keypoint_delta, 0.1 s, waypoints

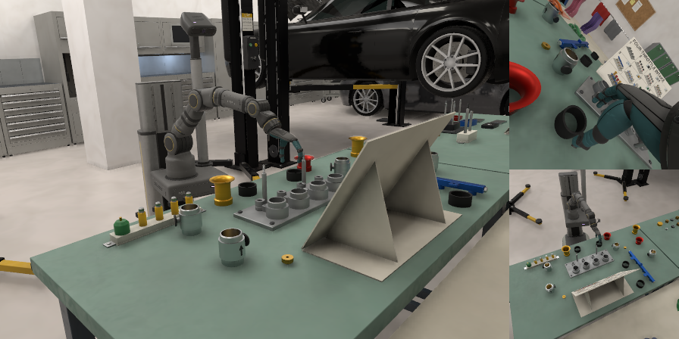R 112 348 1320, 11 99 -12, 70 -16 -69, 67, tips 13 -1 105, 18 79 105, 3 79 105. Base. Camera 419, -1 28 96, 100 4 0

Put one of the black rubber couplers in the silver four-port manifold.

R513513500504499495498499502t500500500i500501500m500501500
